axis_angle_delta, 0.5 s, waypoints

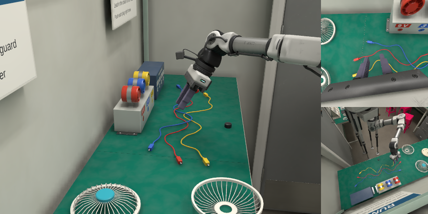R 801 -55 950, 51 1 -86, 2 -100 0, 30. Base. Camera 973 953 1365, -9 -92 -39, -99 10 0

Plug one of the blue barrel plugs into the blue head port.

position: 4.0 -0.8 -3.7; rotation: 0.07 -0.16 0.99 38.7
base: 0.0 0.0 0.0
